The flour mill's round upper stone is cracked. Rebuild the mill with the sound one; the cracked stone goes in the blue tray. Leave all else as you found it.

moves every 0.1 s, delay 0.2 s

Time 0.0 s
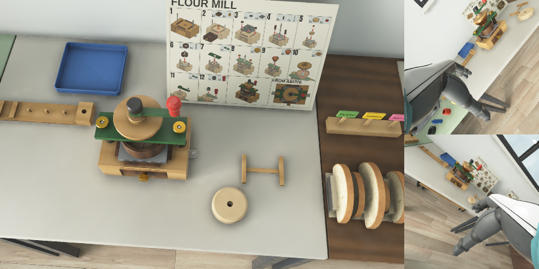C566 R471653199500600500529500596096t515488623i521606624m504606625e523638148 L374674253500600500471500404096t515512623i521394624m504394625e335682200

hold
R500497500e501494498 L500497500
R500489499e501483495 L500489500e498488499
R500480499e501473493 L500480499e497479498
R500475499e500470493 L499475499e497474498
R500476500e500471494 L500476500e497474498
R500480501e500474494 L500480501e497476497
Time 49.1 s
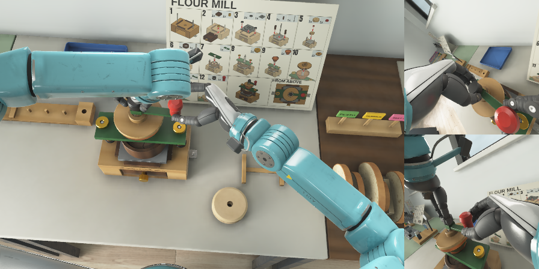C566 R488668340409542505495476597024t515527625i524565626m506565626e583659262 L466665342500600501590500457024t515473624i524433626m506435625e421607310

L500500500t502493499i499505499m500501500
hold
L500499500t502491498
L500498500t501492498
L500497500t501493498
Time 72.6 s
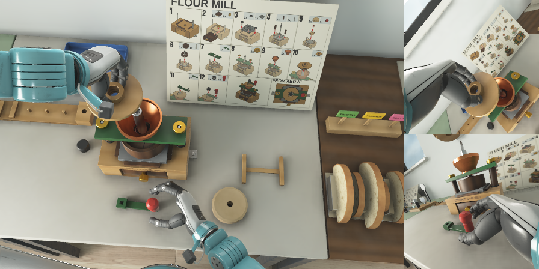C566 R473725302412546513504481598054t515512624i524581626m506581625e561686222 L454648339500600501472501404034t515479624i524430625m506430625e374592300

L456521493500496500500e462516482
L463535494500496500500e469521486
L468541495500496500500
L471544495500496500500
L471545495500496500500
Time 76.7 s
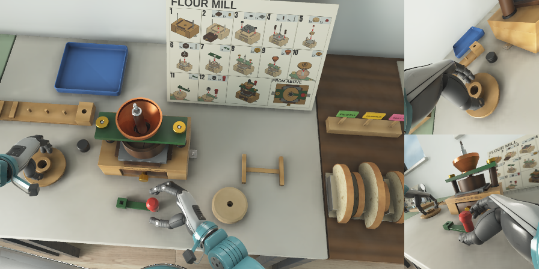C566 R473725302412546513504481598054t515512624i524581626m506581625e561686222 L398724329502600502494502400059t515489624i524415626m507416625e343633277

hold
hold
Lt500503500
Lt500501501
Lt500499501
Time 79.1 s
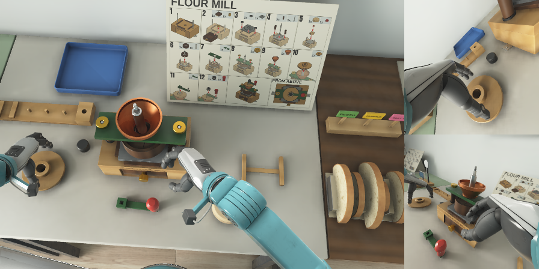C566 R484692315456590502472484595032t515523624i524570626m506570625e565681249 L398720328502600502494502400093t515509624i524401626m507401625e341631275

R498460523509482478500t500502500i500498500m500498500e488470559 L505449504499507501500
R500469521513478489500t500498500i501500500m500501500 L507445504499509501500
R502483517516476502500t500499500e527479501 L508444504499511501500
R503494513516477511500t500499500i500501500m500501500e542478484 L508447504499510500500
R503500510515478515500e543476481 L507454504499508500500
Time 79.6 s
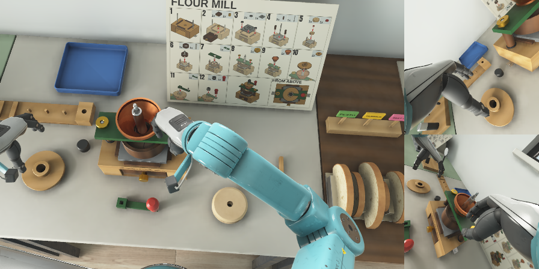C566 R483675327482598512439480577029t515525624i524568625m506569625e563669274 L400694330501600501480501402090t515506625i524401626m507401625e337620269

R501501509514480514500e541463489 L505463503499507501500
R500501507510485511500e534451501 L503476502
R502500505506491507500e526447508 L501487502500502500500
R501501502504494506500e517447512 L500494501
R501502502504494505500 L500495501500501500500
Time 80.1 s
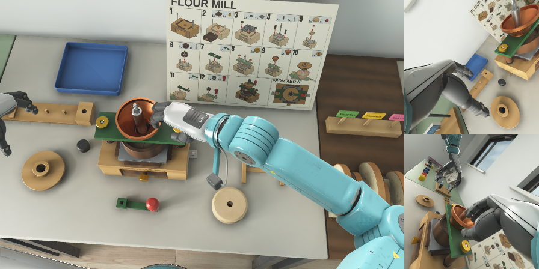C566 R483674331459588522426453549030t515524624i524569625m506569625e582648272 L403677332500600500471500404090t515506625i524401626m507401625e336615267

R500501502503494505500 L501494501500501500500
R502501503503494504500 L501494501500501500500
R504501505504494504500e489441520 L500496500500501500500
R505501506505494503500e487462515
R502501501503495502500e493482507
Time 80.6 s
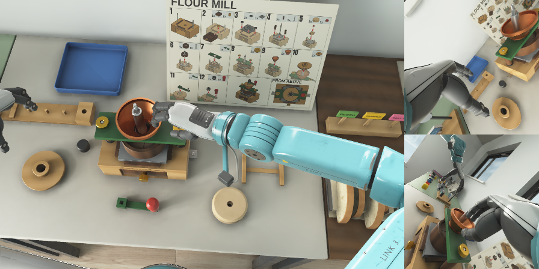C566 R483674333449582524426443537030t515524624i524569625m506569625e582619280 L403674332500600500469500405090t515506625i524401626m507401625e336615267

hold
R500501499
hold
hold
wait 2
R496506502
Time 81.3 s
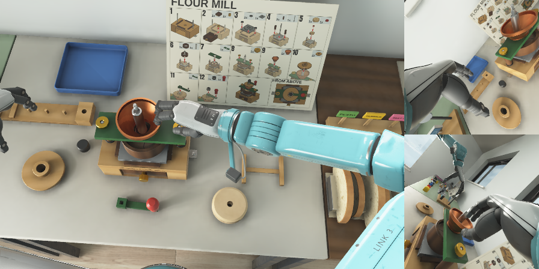C566 R484675334446581524426441532030t515524624i524569625m506569625e580615282 L403674332500600500469500405090t515506625i524401626m507401625e336614266

R492511504e496517505
R488516505e496525505
R486519506t500502500i500498500m500498500e493528506
R488517505t500505500i500496500m500496500e492523506
R491513504i500496500m500496500e494517504
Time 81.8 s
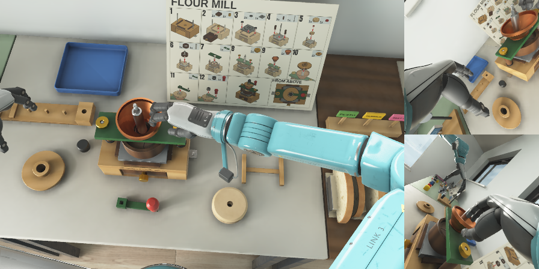C566 R479681335446581524426441532029t515525624i524569625m506569625e577623285 L403674332500600500469500405090t515506625i524401626m507401625e336615266

R496507502t500504500i500496500m500496500e497509502
Rt500504500i500496500m500495500e499504500
Ri500496500
Rt500503500i500495500m500495500
Rt500504500i500495500m500495500
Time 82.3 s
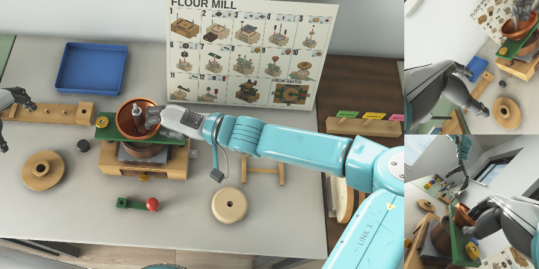C566 R477684336446581524426441532016t515531624i524563625m506562625e576628286 L403674332500600500469500405090t515506625i524401626m507401625e336614266

Rt500504500i500495500m500495500
Rt500504500i500495500m500495500
R500500500t500504500i500495500m500495500
Rt500504500i500495500m500495500
Rt500504500i500495500m500499500
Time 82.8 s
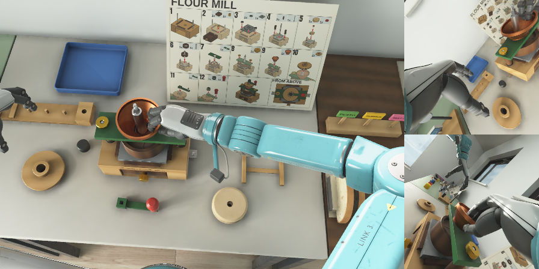C566 R477684336446581524426441532004t515536624i524555626m506555625e576628286 L403674332500600500469500405090t515506625i524401626m507401625e336614266

Rt500506498i499497498m500497498
R500499500t502520491i497491495m499490494
R500494500t504532484i495484492m498484491
R500486500t505535481i496482492m498483490e503493498
R501478500i497482491e505487497
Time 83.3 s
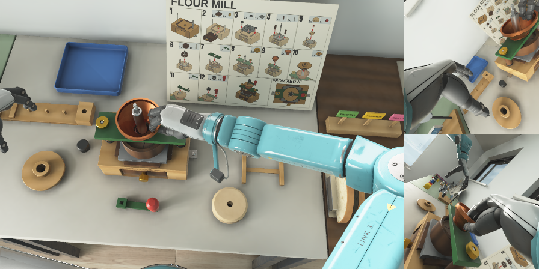C566 R477683336446581524426441532000t515540623i522553625m507553625e576627286 L403674332500600500469500405090t515506625i524401626m507401625e336614266

R501471500i500482491e505483497
R500467500e503479498
R499465500i497483492e502474498
R500465499e502470497
R500466500e499468498
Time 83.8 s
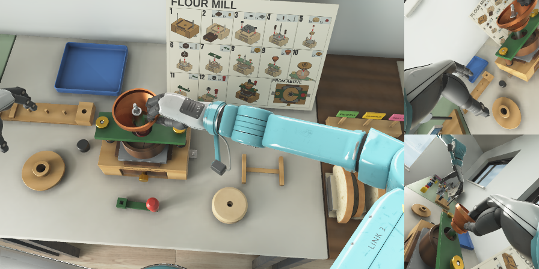C566 R477669337446581524426441532000t516540624i522552625m507552625e578618284 L403674332500600500469500405090t515506625i524401626m507401625e336614266

R500466500e497467497
R500469500e497470496
R500477499e496477497 L500501500
R500486500e497485498
R500494500t503533481m498484490e499494499
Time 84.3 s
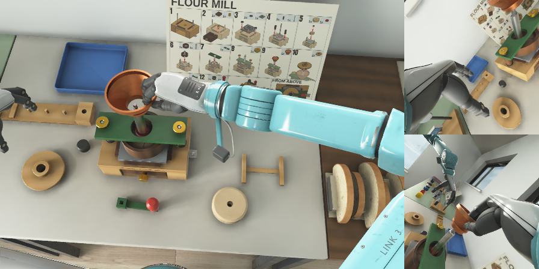C566 R477653336446581524426441532000t516540624i522553625m507552625e577603283 L403674332500600500469500405090t515506625i524401626m507401625e336615266

R500499500
hold
hold
R505495501500501500500 L503500501500504500500t500495500i500504500m500506500
R511490501501503501500 L506500501500509500500t500490500i500510500m500511500
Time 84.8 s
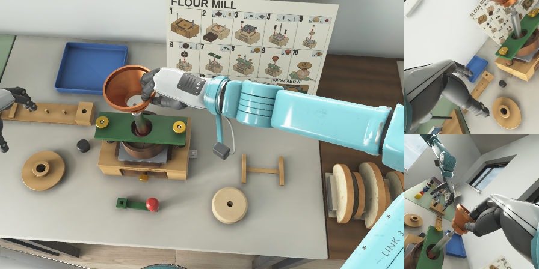C566 R477652336446581524426441532000t515540623i522553625m505552625e577601282 L403674332500600500469500405090t515506625i524401626m507401625e336614267

R519482502501505501500 L510501502500515500500t500489500i500511500m500512500
R527478503501507501500 L514502503500521500500t500490499i500510499m500512500
R535477504502510500500 L518502504500527500500t500490500i500510500m500512500
R541484505502513501500 L520502505500531500500t499489500i500510500m500505500
R541502505502514501500 L521503505500533500500t500496500i500505500m500505500e512494521
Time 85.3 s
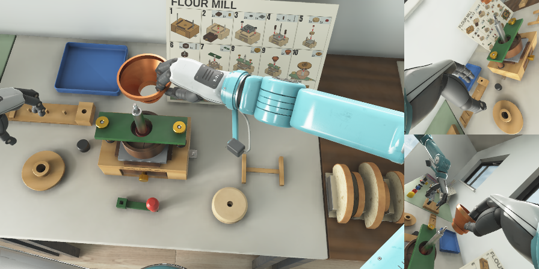C566 R488643338449580531430440539000t515540623i522553625m505552625e583596273 L409675333500600500441500419060t516492624i524416625m507418625e338614270

R538520504501514501500 L522503505500533500500t500497500i500504500
R532532504501512501500t503533482 L520502505501531499500t500501500i500501500m500501500
R526535503502510501500 L518502504500529499500t500495500i500504500m500502500
R522536502502510500500 L517502504500527500500t500499500i500501500m500501500
R521537502502510500500 L518503504500527500500t500495499i500503499m500503499
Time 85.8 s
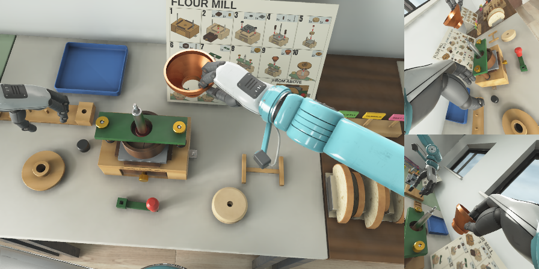C566 R506652341456578544442438552000t515540623i522553625m505552625e595619261 L419676336500600500407500463049t515486625i524423626m507422625e345613282

R521537503501509501500 L518503504501527500500t500499500i500499500m499500500
R520535503501508501500 L517502503501526500500t499500500m500499500e522505522
R517532502502508501500 L515502503500524500500t500501500e523504521
R517532502502508500500 L515502504500524500500t500501500e525505521
R519535502501508500500 L516502504500525500500e528506521
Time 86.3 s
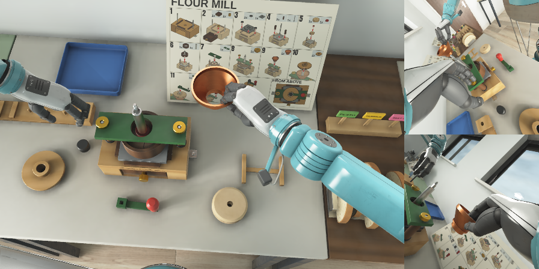C566 R517671343463577552451436559000t515540623i522553625m505552625e596639252 L428678338500600500400500510045t515483624i524423625m506423625e356616294

R520537503501509501500 L517502504500527500500e533505522
R522540503502510501500 L519503504500529500500e538505522
R524544504502511500500t502533483m499484491 L521503505501531500500
R525546504502512500500 L520503505501530501500
R524546504502512501500 L517502504500526501500
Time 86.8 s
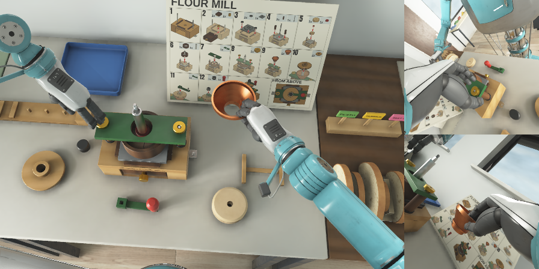C566 R528691345472575559462434565000t515540623i522553625m506553625e588661240 L438679341501600500418501557046t515484624i524423625m507422625e374620306

R520545503501510501500 L512502502500520500500
R515542502501507500500t502533482m497483490 L508501502500513500500
R508535502501504500500 L504501501501507500500
R502528501
R500520500 L500500500
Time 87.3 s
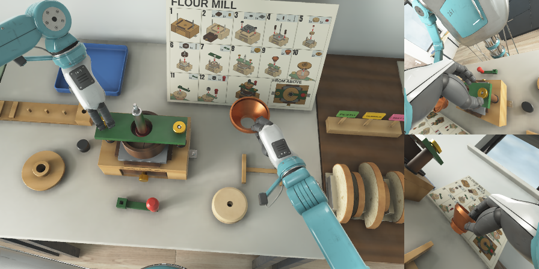C566 R538714347480574564472433569000t514540623i522552625m506553625e576676234 L444680342501600500440500580046t515484624i524423625m507422625e388622311

R499515500t502529485i498486493m499485491
Rt500513496i500494498m500494497
R500503500t500499500i501500500m501500500
Ri501501500m501501500
Rt500498500i499501500m500502500
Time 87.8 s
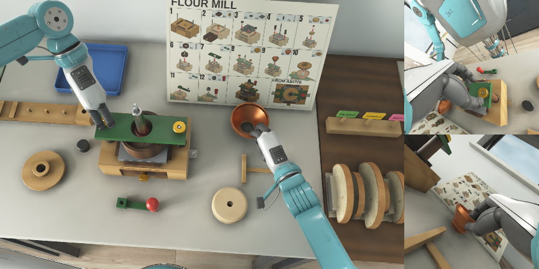C566 R538720347480573565473432568000t514539624i522553625m506554625e573678235 L444680342501600500440500580046t515484624i524423625m507422625e388622311

Rt500498500i499502500m500502500
Rt500496500i499504500m500505500
Rt500490500i501511499m500512499
Rt501488500i502516499m499516499
Ri502513500m500510500
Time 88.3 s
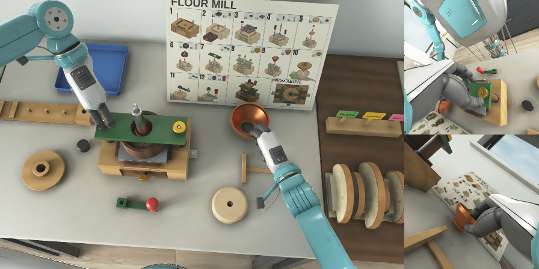C566 R538720347480574565473433569011t514534624i521559625m506560625e573678235 L444680342501600500440500580046t515484624i524423625m507422625e388622311

Ri502505501m500504501
hold
Rm500499500
Rt500500501
hold
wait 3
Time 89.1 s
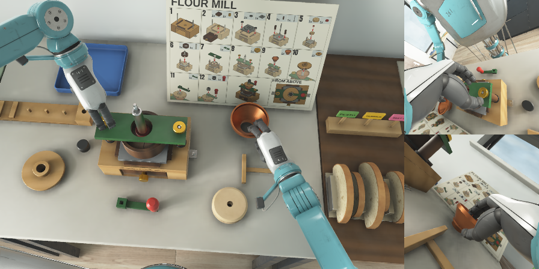C566 R538720347480574565473433569030t515524625i524570626m506570625e573678235 L444680342501600500440500580046t515484624i524423625m507422625e388622311

R501495496 L498500499500496500500
R503488491t500498500i500502500m500502500 L494499499500491500500
R504479485499500499500t500492500i500507500m500507500 L489498498500485500500e476494494
R504472483496500498500i500507500m500507500 L486498497500479500500e468492490
R498463489491499497500 L482497496500473500500
R491456497486498496500 L479497495499469500500
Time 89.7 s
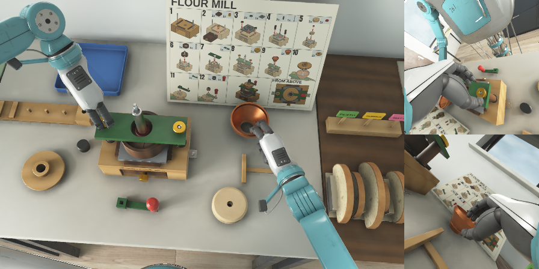C566 R539714343481575564472434570038t515520625i524573626m506574625e578674229 L441679342500600500428500570046t515484624i524423625m507422625e379620308

R485450501482497494500i500501500m500501500e530463528 L478497495499467500500
R484449502480497494500 L478497495500467499500
R484449502479497493500 L478497495500467499500e461491472
R484449502479497493500 L478496495500467500500e466487471
R482449502479497494500 L479497495500467500500
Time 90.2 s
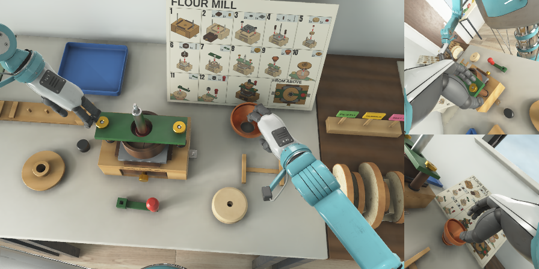C566 R534690341487591539464459584045t515517625i524577626m506577625e590657244 L430678339500600500402500520046t515484624i524423625m507422625e357617295

R480451503480500495500 L479496495500467499500
R473462503482510496500 L478498494499467499500
R467473503486520497500 L478496495499467500500
R467490501492528498500 L478497495500466500500
R469504500498532500500 L479496495500466500500
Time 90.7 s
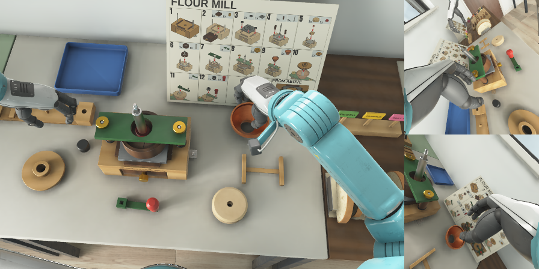C566 R523668340497600506468493594046t515516625i524577626m506577625e579650272 L419676336500600500408500461046t515484624i524423625m507422625e343612279

R470512500501533500500e470501531 L479496495500467500500
R470514500501533500500e471490533 L479497496500467500500e490501481
R470514501500533500500e467485533 L481498497500470500500
R470514501500533501500e461484531 L484497497500475500500
R470514500499532501500e461473531 L488498497499481500500
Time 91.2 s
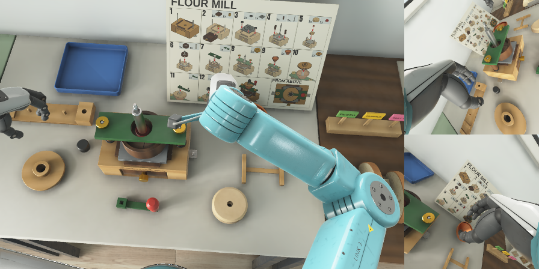C566 R506671340500600503524497597046t515516625i524577626m506577625e562648290 L408674333500600500446500416046t515484624i524423625m507422625e337613268

R471514500498531501500e462460530 L492499498499487500500
R475511501499528501500e464460524 L496500499500494500500
R480509501499524501500e467471516 L499500500
R486507500499517501500e475483509
R491505500499511501500e483491505
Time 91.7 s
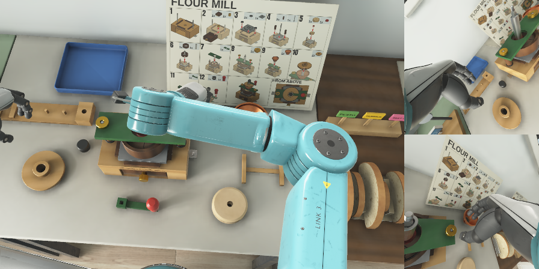C566 R492678340500600501571499570046t515516625i524577626m506577625e542632302 L403674332500600500469500405046t515484624i524423625m507422625e336613266

R495502500
R498501500
R500500500500500500500
R500500500
hold
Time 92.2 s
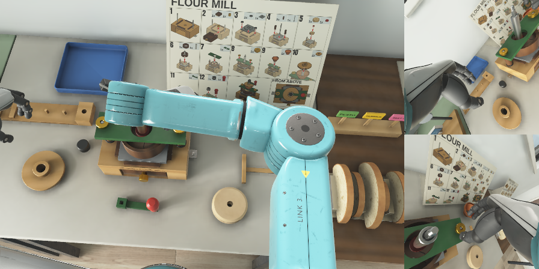C566 R488679340500600500580500560046t515516625i524577626m506577625e538630304 L403674332500600500468500405046t515484624i524423625m507422625e336613267

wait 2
R500505500 L503500500500504500500
R500511499e500500500 L506500501500510500500
R500517499e498497501 L511501503500517500500
R499519499500501500500e497496501 L516501504500524500500
R500518500e497497501 L520501505500530500500
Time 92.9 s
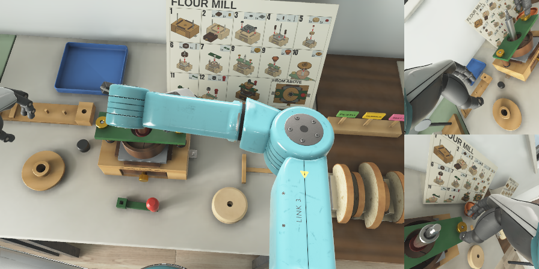C566 R488683340500600500580500560046t515516625i524577626m506577625e537630304 L406674333500600500456500410046t515484624i524423625m507422625e337613268

R500513500500500500500e498498501 L522501505500534500500
R501507500e500500500 L522501505500535500500
Re499500500 L522500506500536500500
L523500506500536500500
R500501500 L523501505500536500500
